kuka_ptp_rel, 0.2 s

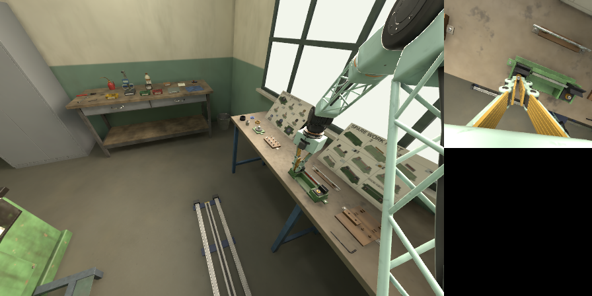R joints -12 43 98 0 38 40, 817 166 77, 0 0 -100, -47 -88 0, 8. Torso joints 147. Base. Camera 54 252 728, 68 38 -63, 49 -87 0

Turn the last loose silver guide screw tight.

PTP_REL {A1 -0.12, A2 0.05, A3 -0.13, A4 0.05, A5 0.07, A6 8.20}
GRIP(0.0)
